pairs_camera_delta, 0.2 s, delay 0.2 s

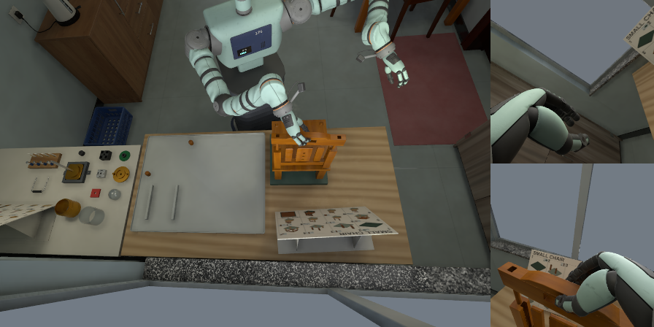R 210 -93 852, 71 30 64, -6 93 -37, 17, tips 14 24 105, 17 53 105, 4 54 105. L 580 -310 964, 45 58 68, -38 -57 73, 23, tips 13 -22 105, 17 -57 105, 4 -57 105. Base. Camera 2007, -12 -37 -92

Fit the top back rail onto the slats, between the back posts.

R: position x=+0 y=+2 z=-1 rotation rx=+0.3 ry=-0.2 rz=+0.1 grip=-15 thumb thumb_x=-1 thumb_y=+13 thumb_z=-3 index index_x=+0 index_y=-8 index_z=-3 middle middle_x=+0 middle_y=-4 middle_z=-1 | L: position x=+1 y=+2 z=+0 thumb thumb_x=+0 thumb_y=+0 thumb_z=+0 | base forward=+0 left=+0 turn_left=+0.0
